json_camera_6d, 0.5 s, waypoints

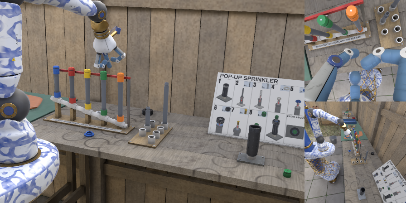R -177 -150 1391, 9 69 72, 45 61 -65, 9, tips 0 0 147, 16 10 109, -16 9 108. Base. Camera 581, 3 -96 -28
{"arm": {"position": [-0.177, -0.150, 1.391], "rotation": [0.890, -0.378, 0.254, 0.447, 0.614, -0.651], "gripper": 0.009, "thumb": [0.000, 0.000, 0.147], "index": [0.016, 0.010, 0.109], "middle": [-0.016, 0.009, 0.108]}, "base": [0.000, 0.000, 0.000]}

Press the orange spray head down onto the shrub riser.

{"arm": {"position": [-0.180, -0.150, 1.384], "rotation": [0.891, -0.372, 0.260, 0.447, 0.611, -0.653], "gripper": 0.009, "thumb": [0.000, 0.001, 0.147], "index": [0.016, 0.010, 0.109], "middle": [-0.017, 0.009, 0.108]}, "base": [0.000, 0.000, 0.000]}
